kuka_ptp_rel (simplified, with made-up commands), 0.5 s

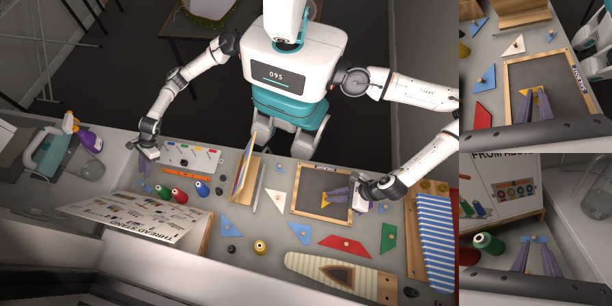R joints 43 48 -35 89 -140 75 35, 632 -400 79, 56 -12 -82, -21 -98 0, 30. L joints 35 98 -62 117 -63 49 -74, 326 337 40, 12 -50 -86, -97 -23 0, 14. Torso joints 352. Base. Camera 707 268 1013, -32 -35 -88, -53 84 -14

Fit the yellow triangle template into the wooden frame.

L: PTP_REL {A1 -0.62, A2 -0.82, A3 -0.58, A4 -0.74, A5 -0.44, A6 -0.83, A7 -0.52}
L: GRIP(6.6)
